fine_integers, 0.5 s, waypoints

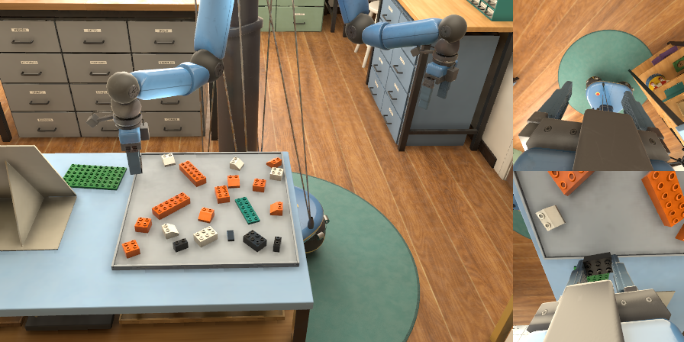R 180 -617 927, 1 0 -100, 86 -51 1, 46. L 551 217 983, 0 0 -100, 0 -100 0, 94. Base. Camera 1158 -1093 1698, -58 55 -60, 67 74 2
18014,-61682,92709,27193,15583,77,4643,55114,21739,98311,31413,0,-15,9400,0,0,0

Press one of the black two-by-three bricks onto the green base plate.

11196,-65530,91713,29050,11944,73,3665,55097,21700,98335,31416,0,-5,9400,1,8,3
